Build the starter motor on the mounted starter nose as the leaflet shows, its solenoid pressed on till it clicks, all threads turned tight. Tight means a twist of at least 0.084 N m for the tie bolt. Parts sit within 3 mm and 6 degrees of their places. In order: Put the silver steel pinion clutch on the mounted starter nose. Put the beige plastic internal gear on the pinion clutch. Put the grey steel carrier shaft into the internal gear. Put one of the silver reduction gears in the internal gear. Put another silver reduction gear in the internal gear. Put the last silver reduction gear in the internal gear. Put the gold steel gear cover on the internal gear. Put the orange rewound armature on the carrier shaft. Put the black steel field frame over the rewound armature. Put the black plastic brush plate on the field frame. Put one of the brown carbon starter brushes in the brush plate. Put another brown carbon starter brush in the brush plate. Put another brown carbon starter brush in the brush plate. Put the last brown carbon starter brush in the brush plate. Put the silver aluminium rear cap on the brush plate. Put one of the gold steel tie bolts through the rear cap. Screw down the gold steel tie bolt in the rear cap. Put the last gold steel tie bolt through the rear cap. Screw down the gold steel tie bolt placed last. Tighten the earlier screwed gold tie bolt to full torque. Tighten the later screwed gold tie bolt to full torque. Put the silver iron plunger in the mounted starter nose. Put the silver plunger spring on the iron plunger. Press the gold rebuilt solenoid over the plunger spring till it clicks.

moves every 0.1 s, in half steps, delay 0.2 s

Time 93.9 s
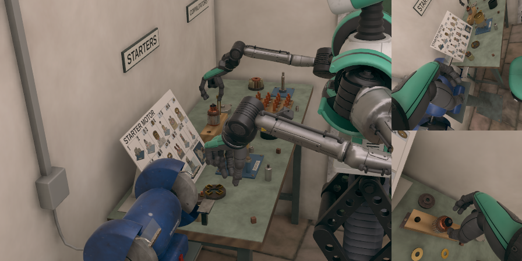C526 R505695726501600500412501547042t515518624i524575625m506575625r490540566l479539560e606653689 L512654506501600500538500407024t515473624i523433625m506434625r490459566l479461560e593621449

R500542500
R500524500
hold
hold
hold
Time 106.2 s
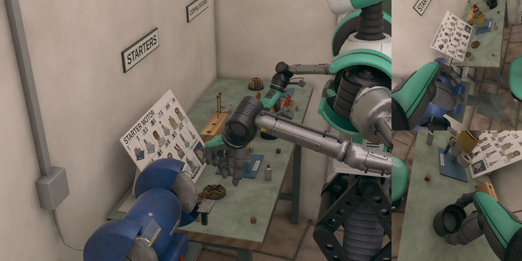C526 R561726725501600500426500432071t515504625i524589626m507589625r491540560l479539554e631656687 L512654506501600500538500407024t515473624i523433625m506434625r490459566l479461560e593621449

Rr499501498l500501499
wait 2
R500476500r500501499l500501499
R500448500
R498418498
R495398490500498500500r500502499l500501499
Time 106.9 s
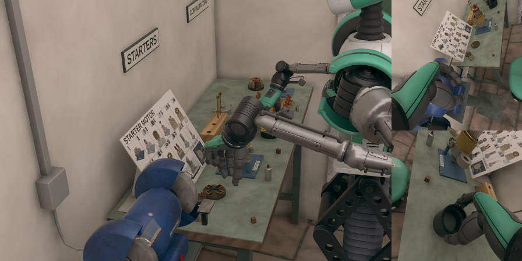C526 R561722725501600500426500432071t515504625i524589626m507589625r490541557l478541551e633654688 L512654507501600500538500407024t515473624i523433625m506434625r490459566l479461560e593621449

R485394473500496500500e526460515
R477402458500494500500e519466512
R470412445500490500500e511474509
R463420438498490500500e505480508
R460426430498490500500
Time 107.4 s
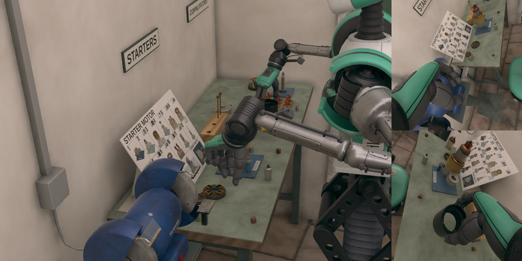C526 R556697717501600500430501429071t515504625i524589626m507589625r490543556l478542550e639646691 L512654507501600500537500407024t515473624i523433625m506434625r490459566l479461560e593620449

R460430426498488500500
R458434424500488500500
R455440422500488500500
R455442420498486500500
R455444418498486502500
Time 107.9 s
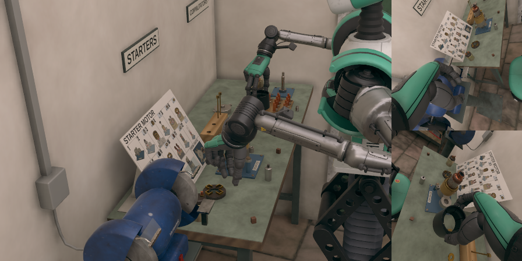C526 R545680698502600501437502422070t515504625i524588626m506590625r490543556l478542550e635641694 L512654507501600500538500407024t515473624i523433625m506434625r490459566l479461560e593620449

R453448417500486502500
R451454415500488500500
R450458413498486500500
R453462415498486502500
R457474422498488502500
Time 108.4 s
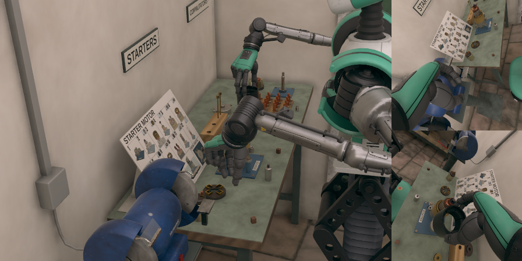C526 R533668676502600501448502415070t515504625i524588626m506590625r490543556l478542550e622641696 L512654507501600500537500407024t515473624i523433625m506434625r490459566l479461560e593620449

R465490437500490502500
R478516462
R492536485498498500500
R500546498498500500500
R502540502
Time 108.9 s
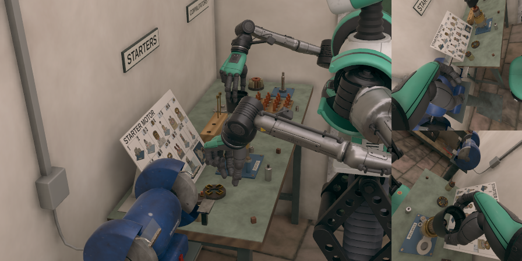C526 R525670662502600501454501411070t515504625i524588626m506590625r490543556l478542550e611647693 L512654506501600500537500407024t515473624i523433625m506434625r490459566l479461560e593620449

R500524500
hold
R500496498
hold
hold
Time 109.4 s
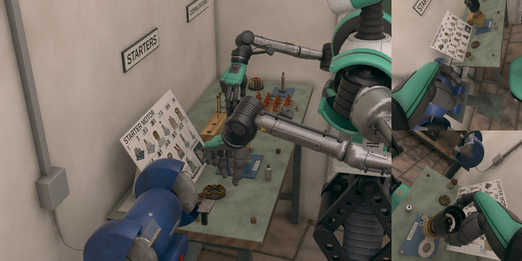C526 R525676662501600500454501411070t515504625i524588626m506590625r490543556l478542550e612649692 L512654506501600500538500407024t515473624i523433625m506434625r490459566l479461560e593620449

hold
R502496500
hold
R502494500
hold
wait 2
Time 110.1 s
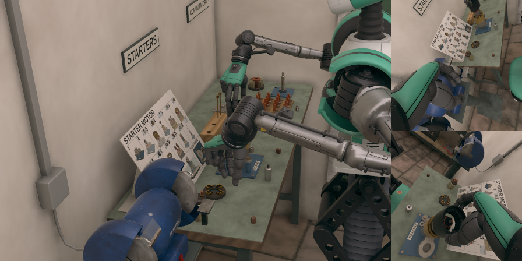C526 R525676662501600500454501411070t515504625i524588626m506590625r490543556l478542550e613649692 L512654506501600500538500407024t515473624i523433625m506434625r490459566l479461560e593620449

R504510498503500506500
R508524495503500512500
R508534497501502510500
R504538500
R500540500t500530497
R500538498
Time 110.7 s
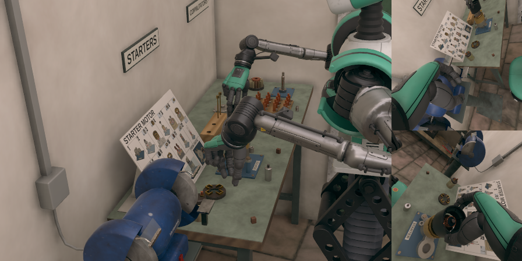C526 R526682662495600501453499411070t515504625i524588626m506590625r490543556l478542550e618650692 L512654506501600500538500407024t515473624i523433625m506434625r490459566l479461560e593620449

R500532498
R502524500
R502512500
hold
hold
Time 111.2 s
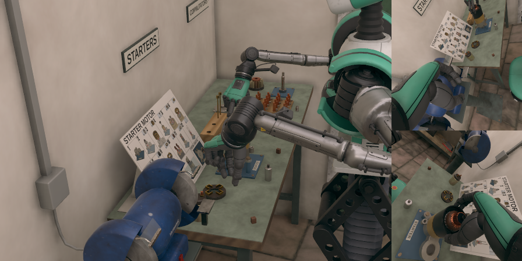C526 R526691662495600501454499411070t514504625i524588626m506590626r490543556l478542550e619652690 L512654507501600500538500407024t515473624i523433625m506434625r490459566l479461560e593620449

hold
R500500500t501522499i499490500m500487498
Rt500508500i499497500m500496500
Rt500499500i500501500m500501500
Rt500499500i500501500m500501500
Rt500498500i500502500m500502500
Rt500498500i500502500m500502500
Rt500498500i500503500m500503500
Rr500499501l500499501
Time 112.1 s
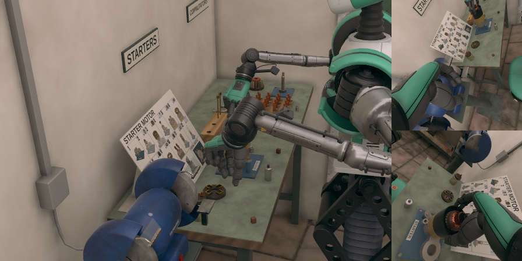C526 R526691662495600501454499411079t514500624i524592626m506594626r490543556l478542550e619652690 L512654506501600500538500407024t515473624i523433625m506434625r490459566l479461560e593620449

Rt501499500i500502500r500499502l501497503
Rr500498506l500499504
Ri499501500r500499504l500499503
Rr500497504l501500506
Ri500501500r500498503
R500496500t500497500i500504500m500503500r500499503
R500474500t500495500i500505500m500505500r500500502
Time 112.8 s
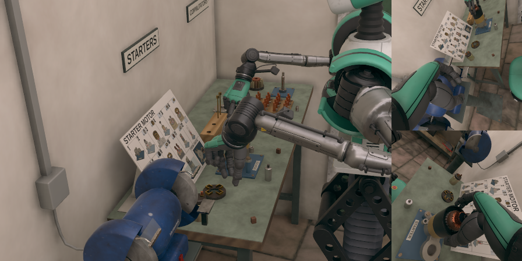C526 R526691662495600501454499411081t514499624i523594626m506595626r490540562l479539557e619652690 L512654506501600500538500407024t515473624i523433625m506434625r490459566l479461560e593620449

R498446498
R493426487500504500500r500501502
R485422471500510498500
R470448449500518498500
R456484428500526496500
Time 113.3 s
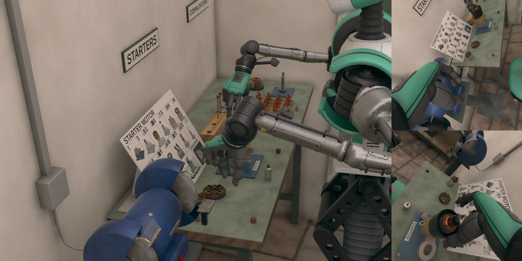C526 R525679660495600502452499412091t514494624i524599626m507599626r490540565l479540559e616649692 L512654506501600500538500407024t515473624i523433625m506434625r490459566l479461560e593620449

R451520417500530496500
R451546417498530498500
R455566420498528498500
R458578428498526498500
R463586436500524500500
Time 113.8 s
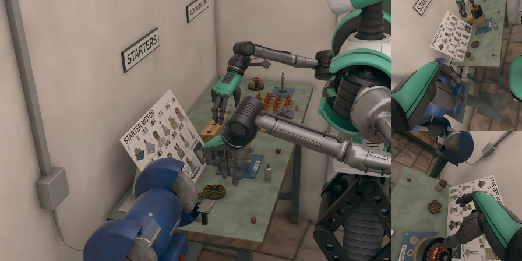C526 R514681641499600502432501427091t514494624i524599626m506600626r490540566l479540559e603658685 L512654506501600500537500407024t515473624i523433625m506434625r490459566l479461560e593620449

R468594441500522500500
R470600447498520500500
R475604454498516500500
R482606468500512500500
R487604477500510500500
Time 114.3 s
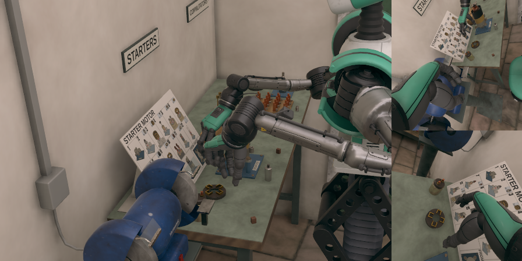C526 R505705625501600501419501442091t514494624i524599626m506600626r490540566l479540559e598669672 L512654506501600500537500407024t515473624i523433625m506434625r490459566l479461560e593620449

R495586488
R502562496
R502534502
hold
hold
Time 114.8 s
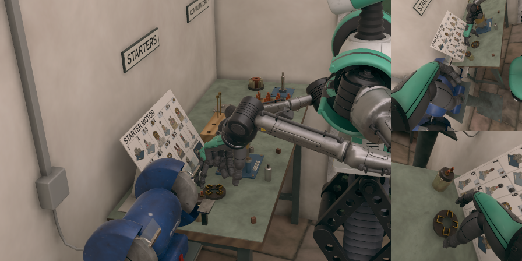C526 R502726620501600501416502446091t514494624i524599626m506600626r490540566l479540559e599674666 L512654506501600500538500407024t515473624i523433625m506434625r490459566l479461560e593620449

hold
hold
R500500500
hold
R498500500
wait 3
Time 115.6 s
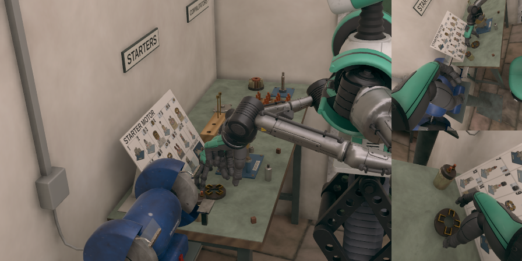C526 R502727620501600501416501446091t514494624i524599626m506600626r490540566l479540559e599674666 L512654506501600500538500407024t515473624i523433625m506434625r490459566l479461560e593620449

R500524500
R500546500
R500546500
R500532500
R500518500
hold
